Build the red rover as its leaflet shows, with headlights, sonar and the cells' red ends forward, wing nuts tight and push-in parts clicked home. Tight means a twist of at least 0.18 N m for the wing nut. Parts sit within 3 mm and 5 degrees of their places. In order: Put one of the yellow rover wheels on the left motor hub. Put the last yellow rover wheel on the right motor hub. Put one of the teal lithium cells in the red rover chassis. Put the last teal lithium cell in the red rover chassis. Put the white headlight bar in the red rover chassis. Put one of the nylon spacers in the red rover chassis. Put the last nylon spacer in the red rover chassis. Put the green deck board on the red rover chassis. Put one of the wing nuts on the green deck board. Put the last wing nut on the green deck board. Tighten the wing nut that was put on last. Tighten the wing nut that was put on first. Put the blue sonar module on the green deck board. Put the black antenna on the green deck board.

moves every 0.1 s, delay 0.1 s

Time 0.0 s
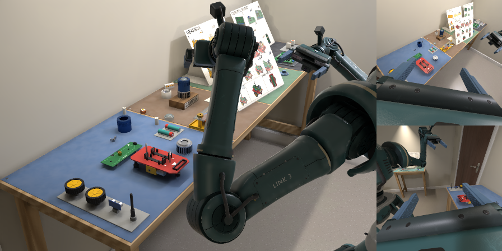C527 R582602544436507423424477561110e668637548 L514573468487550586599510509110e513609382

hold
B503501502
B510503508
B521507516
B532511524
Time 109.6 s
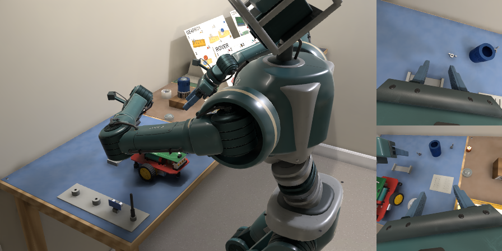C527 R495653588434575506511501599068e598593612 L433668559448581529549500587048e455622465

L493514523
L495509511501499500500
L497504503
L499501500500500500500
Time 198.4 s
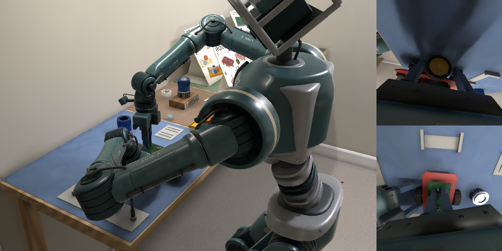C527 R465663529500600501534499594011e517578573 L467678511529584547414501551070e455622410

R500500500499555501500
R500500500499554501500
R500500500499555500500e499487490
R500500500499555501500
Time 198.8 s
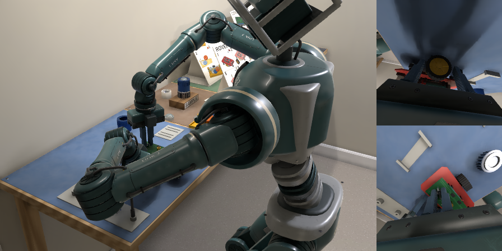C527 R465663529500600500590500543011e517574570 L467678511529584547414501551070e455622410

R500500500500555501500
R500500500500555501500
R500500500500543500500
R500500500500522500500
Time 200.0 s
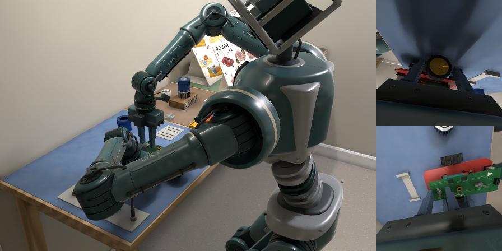C527 R465663529500600500586500448035e517568564 L467678511529584547414501551070e455622410

hold
R500500500500486500500
R500500500500463500500
R500500500500445499500
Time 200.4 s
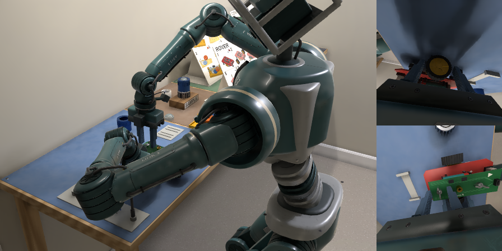C527 R465663529500600501589500454037e517568565 L467678511529584547414501551070e455622410

R500501500501438499500
R500500500501437500500
R500500500500438500500
R500500500500438499500
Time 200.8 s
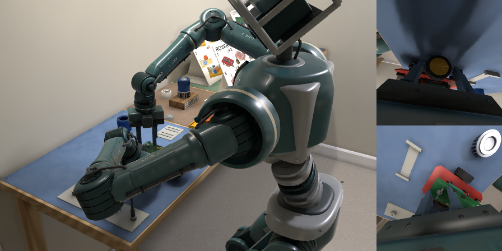C527 R465663528500600501594500535037e517574570 L467678511529584547414501551070e455622410

R500500500501437499500
R500500500501437500500
R500501500501438500500
R500500500501438499500
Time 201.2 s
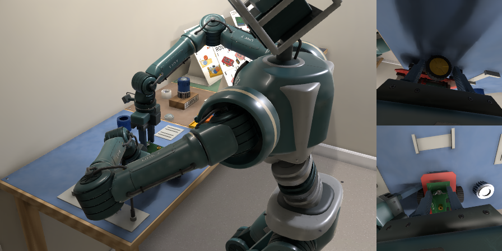C527 R465663528500600500531500595037e517579573 L467678511529584547414501551070e455622410

R500500499500437499500e500509504
R500500500500438499500
R500500500500438499500
R500500501501451500500
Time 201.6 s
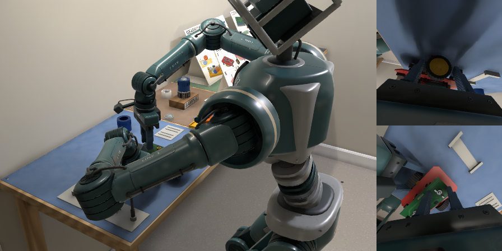C527 R465663528500600500445500584037e518583575 L467678511529584547414501551070e455622410

R500500500500475500500
R500500500500493500500
R500500500500499500500
hold
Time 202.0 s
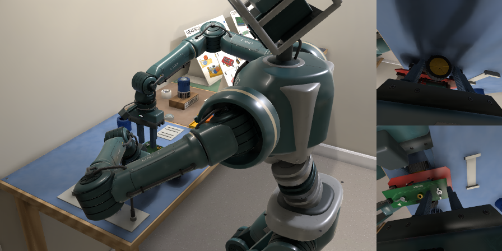C527 R465663529500600500414500551037e518585576 L467678511529584547414501551070e455622410

hold
hold
hold
R500501500
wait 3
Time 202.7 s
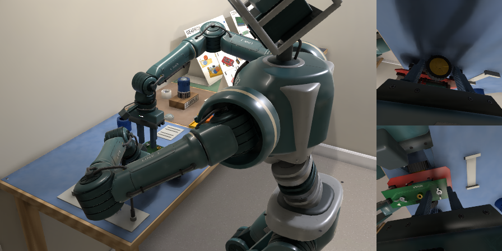C527 R465663529500600500414500551037e518585577 L467678511529584547414501551070e455622410

R500500500500500500463
hold
hold
hold
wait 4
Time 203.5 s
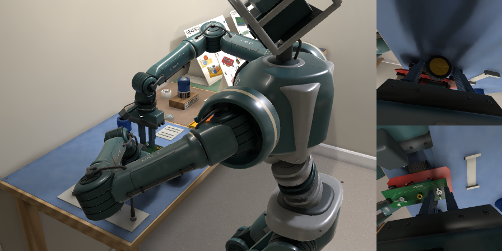C527 R465664529500600500414500551021e518585577 L467678511529584547414501551070e455622410

hold
hold
R500500500500512500500
R500500500500533500500e499493496
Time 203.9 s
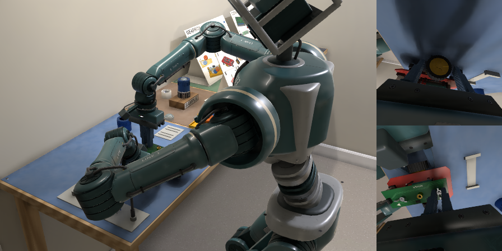C527 R465663529500600500414500551011e518585577 L467678511529584547414501551070e455622410

R500500500499548500500
R500500500499553501500
R499500500500555501500
R499500500500556501500
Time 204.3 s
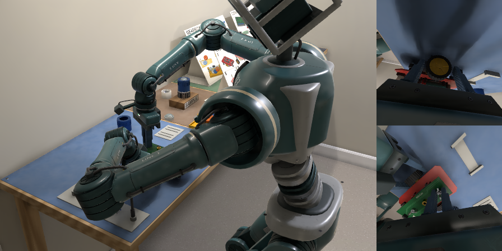C527 R465664529500600500457500590011e518582575 L467678511529584547414501551070e455622410

R500500500500555501500e499490494
R500500500499555501500
R500500499499547500500
R500500499500534500500
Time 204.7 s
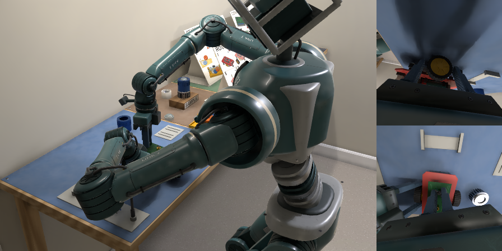C527 R465664529500600500533500594012e517579573 L467678511528584546414501551070e455622410

R500500500500494500500 L500500500
hold
hold
hold
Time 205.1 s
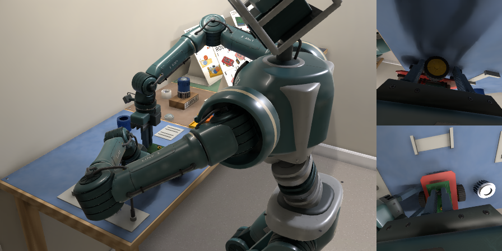C527 R465664529500600500543500590012e517579573 L467678510529584546414501551070e455622410

hold
R500500500500500500526 L500500500500500500510
hold
hold
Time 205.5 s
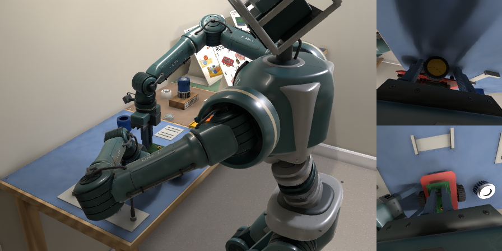C527 R465664529500600500543500590018e517579573 L467678511529584547414501551080e455622410

hold
hold
hold
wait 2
R500500500500500500525 L496484495
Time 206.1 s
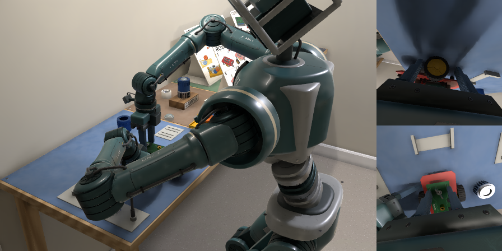C527 R465664529500600500543500590038e517579573 L467678510529584547414501551080e455622410

R500498500500499500500 L491469487500501502500
R500486499500497500500 L485462476502507512500
R499475494498493501500 L482466467504515522500
R495477480495481504500 L479472457504521531500
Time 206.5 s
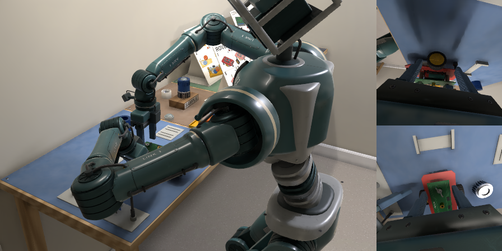C527 R465660528500600500540500592063e518578573 L463666503522586546418491556080e456616404

R491488465493468507500 L477478451502524535500
R487498454492461509500 L475482447499526537500
R486503449492460511500 L474483445496526536500
R485507447493461513500 L474483444493526536500
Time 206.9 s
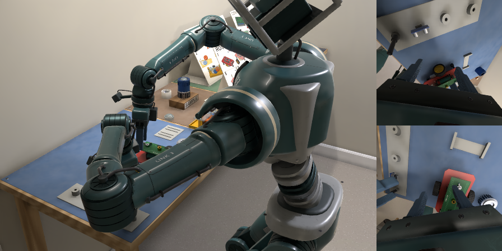C527 R461656513492599487496513599063e517579572 L453657482493590544456458579080e467607386

R484509446494462515500 L475484444490525536500
R484512444495462516500 L476485444487525535500
R484514444496463518500 L476485445484524534500
R484516448497466518500 L477486449482522532500e551482476
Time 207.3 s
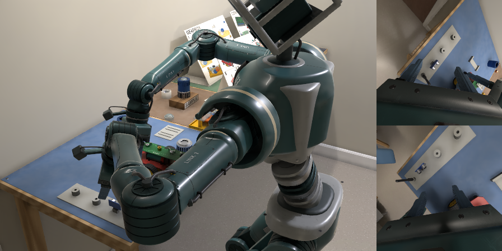C527 R455660490483594471442514580063e511588564 L444650459463585537509463593080e487597369

R486517455498470517500 L480488454482519528500e547486482
R488517465498478513500 L484490463485515522500
R491515477499487508500 L490493474489510515500
R495510489 L495497487493505507500
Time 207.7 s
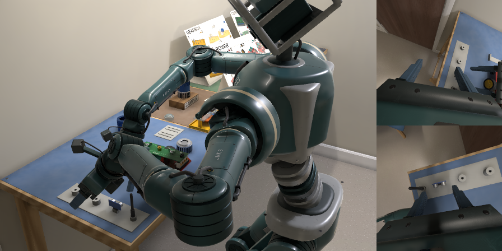C527 R451666473477589460415501552063e507598554 L437646441442575530541495591080e507590362

hold
R500501500
R500501500500500500500 L500500500
R500500500
hold
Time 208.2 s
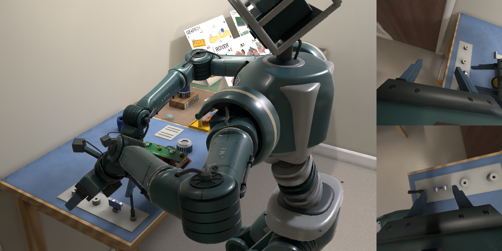C527 R450668471477588460413500550063e506601552 L436645439440575528543500590080e510589362

hold
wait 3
R497511498
R494521496499501500500
R493524493
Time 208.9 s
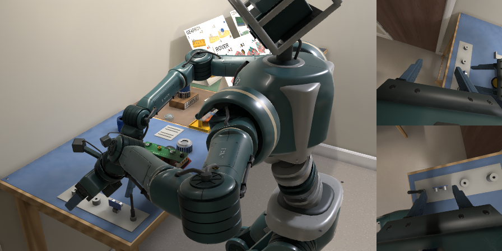C527 R449669471477588460413500550063e506602551 L436645439440575528543500590080e510589362

R494520493
R497512495
hold
hold
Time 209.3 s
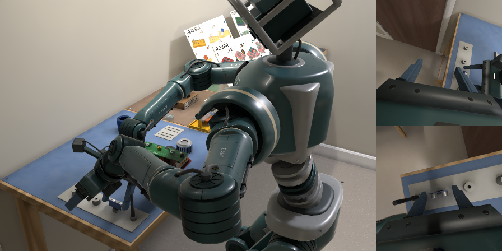C527 R447678468477588459414501550063e506608547 L436645439440575528543500590080e510589362

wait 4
R500500500500500500471
hold
hold
hold
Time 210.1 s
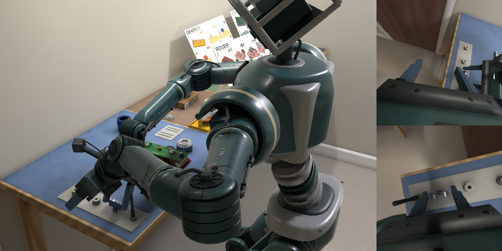C527 R447678468476588459414500550052e506608547 L436645439440575528543500590080e510589362

hold
hold
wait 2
R501489502501503500500
R505478505501508499500e499475506
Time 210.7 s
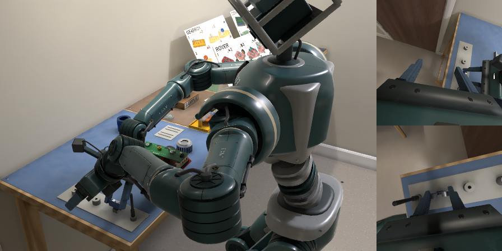C527 R447678468476588459414500550043e506608547 L436645439440575528543500590080e510589362

R515472515503519496500
R526473524504528494500
R534475532504535494500
R540477537504538495500
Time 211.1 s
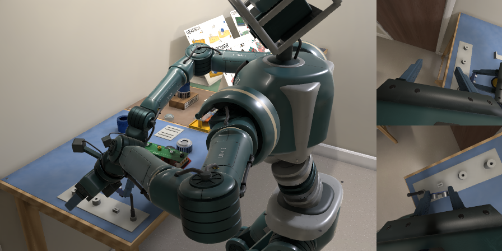C527 R453668474471591469428501570043e506593551 L436645439440575528543500590080e509589362

R543479540503539496500
R544481541503539498500 L500500500500500501500
R545483541502540501500
R546484541502540503500e518466508
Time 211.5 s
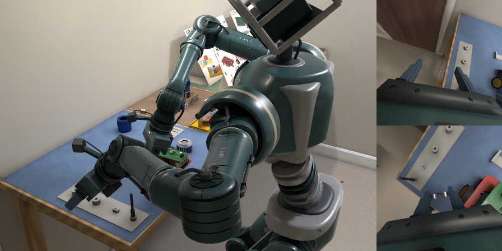C527 R469658491465593491475500597043e512574559 L436645439440574529543500590080e510589362

R543488540502538505500
R540492538502536506500
R532499530501529506500
R523505520501521505500
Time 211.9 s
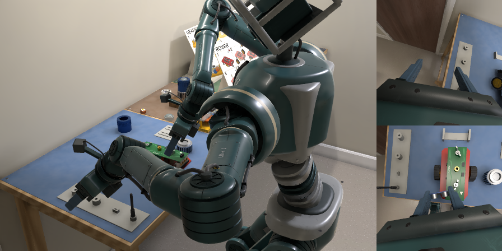C527 R487653507459590514529498596043e519563562 L436645439439574529543500590080e510589362

R513507511501512503500
R505504504
hold
hold
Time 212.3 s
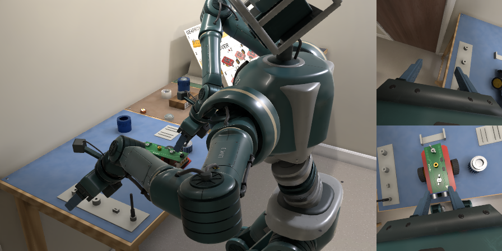C527 R493655513458588523547499588043e519562561 L436645439439574529543500590080e510589362

R500500500
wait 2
R500501500
R501503501
R501505501e499499497
R501505501e499500496
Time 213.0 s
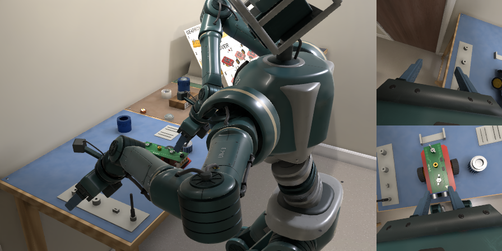C527 R493655513459588523547499588043e519562561 L436645439439574529543500590080e510589362

R500505501500500501500
R500505500
R501505500
R501506500
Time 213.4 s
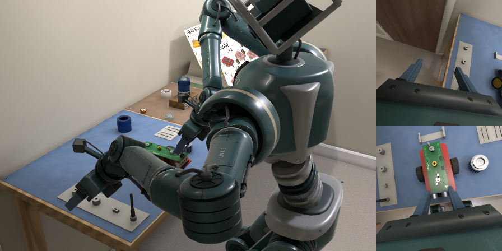C527 R493657514458588523547500588043e518563561 L436645439439574529543500590080e510589362

R500508500
R500508500
R500508500
hold
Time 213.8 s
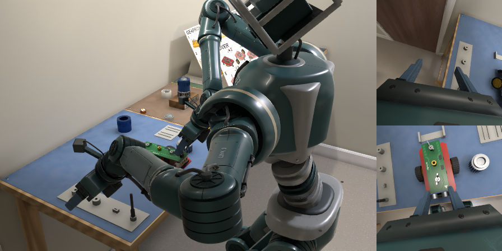C527 R493659514457587523547500588043e517564560 L436645439439574529543500590080e510589362

R500506500500500499500
hold
hold
R500502501
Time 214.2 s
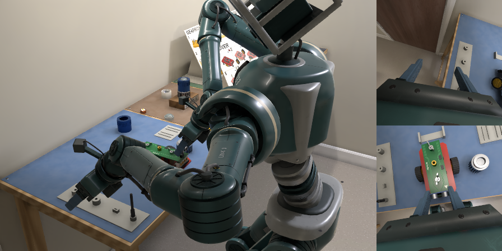C527 R493659514457587524547499588043e517564559 L436645439439574529543500590080e510589362

R500499500
R500499500
hold
hold
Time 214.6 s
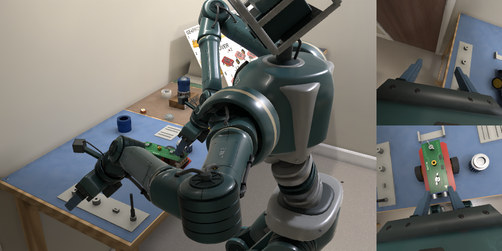C527 R493659514458588523547499588043e518564560 L436645439439574528543500590080e510589362

hold
R500500500500500500514
R500500500500500500513
hold
L500500500
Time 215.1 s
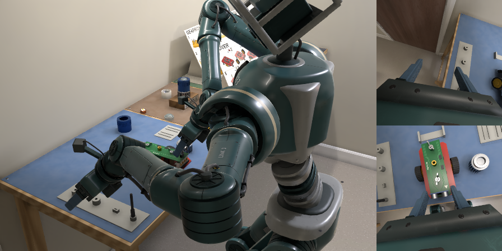C527 R493659514458588523547499588056e518564560 L436645439439574528543500590080e510589362

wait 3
R505486499 L504504502497509498460
R510472501501499500500 L510508505494520495500
R510473522502496500500e526479524 L516513509493529494500
R508484545503493499500e536484542 L521517512493535494500
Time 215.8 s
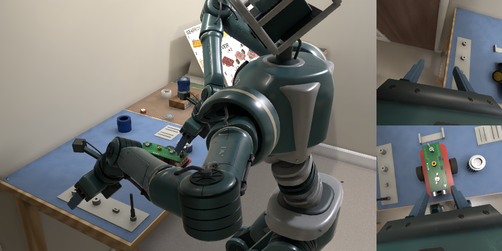C527 R495653514458588523547499588056e520560562 L438647440446577533554502584066e510587362

R506494559503493499500e543492552 L524520515494538495500
R505499562503493499500e547498552 L525521515495540496500
R504501562503493500500e552503550 L526524515498541497500
R503502561502493500500 L526524516501540498500
